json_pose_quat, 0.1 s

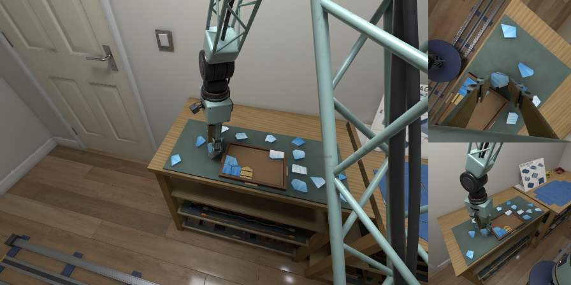R 580 365 87, 1 2 -100, 88 48 2, 56. Camera 57 230 674, 66 17 -73, 25 -97 0
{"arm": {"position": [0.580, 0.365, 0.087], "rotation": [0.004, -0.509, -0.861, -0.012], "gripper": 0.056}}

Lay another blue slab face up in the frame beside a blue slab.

{"arm": {"position": [0.574, 0.303, 0.082], "rotation": [-0.002, -0.494, -0.869, 0.001], "gripper": 0.050}}
